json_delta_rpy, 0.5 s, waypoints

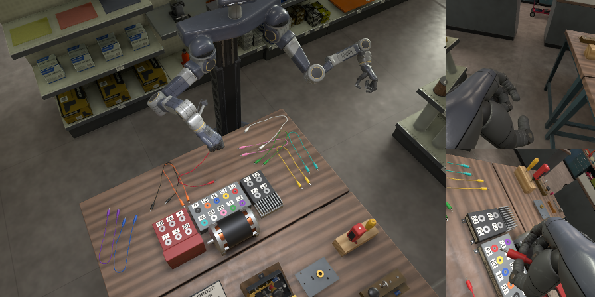R 492 -371 320, 4 -6 -100, 82 57 0, 2, tips 19 34 106, 19 56 108, 6 46 62, -10 43 56, -22 42 51. L 500 501 206, 29 -62 -73, -91 -42 0, 14, tips 17 -26 106, 17 -68 108, 6 -44 74, -10 -40 66, -21 -39 59. Base. Camera 1266 -661 1587, -50 21 -84, 47 88 -5

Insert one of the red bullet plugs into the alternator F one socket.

{"right": {"position": {"x": 92.9, "y": 19.3, "z": -91.7}, "rotation": {"roll": -24.5, "pitch": -16.1, "yaw": 13.5}, "grip": 0.00, "thumb": {"thumb_x": 1.1, "thumb_y": 12.0, "thumb_z": -6.0}, "index": {"index_x": 2.3, "index_y": -11.3, "index_z": -7.0}, "middle": {"middle_x": 0.0, "middle_y": -0.4, "middle_z": 0.4}, "ring": {"ring_x": -0.4, "ring_y": -0.3, "ring_z": 0.2}, "little": {"little_x": 0.6, "little_y": -0.8, "little_z": 0.5}}, "left": {"position": {"x": 0.2, "y": 0.3, "z": -0.7}, "rotation": {"roll": -0.1, "pitch": 0.0, "yaw": 0.0}, "thumb": {"thumb_x": -0.2, "thumb_y": 0.3, "thumb_z": -0.1}, "index": {"index_x": -0.3, "index_y": 0.2, "index_z": -0.3}, "middle": {"middle_x": 0.0, "middle_y": 0.0, "middle_z": 0.4}, "ring": {"ring_x": 0.0, "ring_y": 0.0, "ring_z": 0.1}, "little": {"little_x": 0.3, "little_y": 0.0, "little_z": 0.1}}}
